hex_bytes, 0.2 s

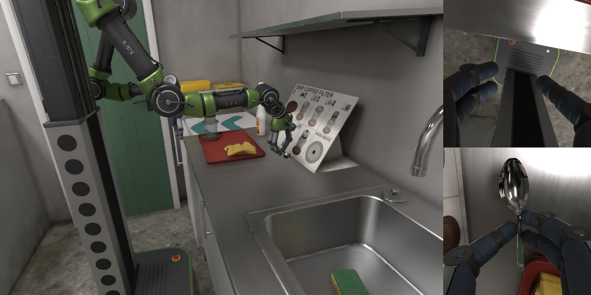R 209 394 943, -1 100 0, -91 -1 -42, 2, tips 0 -8 146, 12 11 147, -12 11 147. L -221 371 1152, 0 100 0, 32 0 -95, 40, tips 0 29 146, 12 -28 147, -12 -28 147. Base. Camera 453, -2 36 93, 100 6 0

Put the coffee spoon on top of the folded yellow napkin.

68C88C7AF80C7FD659FFF800800800800800800800800800800800800800800800AF1800800800800800800800800800800800800
